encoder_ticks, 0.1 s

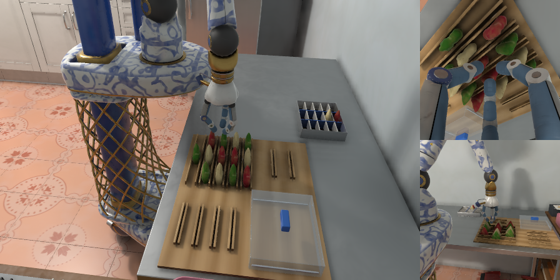R joints 36 30 -15 128 20 24 -88, 292 -271 102, 1 0 -100, 94 34 1, 20, tips 0 -18 147, 15 9 147, -16 9 146. Torso joints 579. Base. Camera 354 -1044 629, -10 80 -60, 99 13 2
2459,2385,1874,3507,2273,2317,1050,20,0,-18,147,15,9,147,-16,9,146,579,0,0,2048

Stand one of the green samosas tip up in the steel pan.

2539,2384,1860,3516,2284,2313,948,20,0,-19,147,16,9,147,-15,9,146,579,0,0,2048
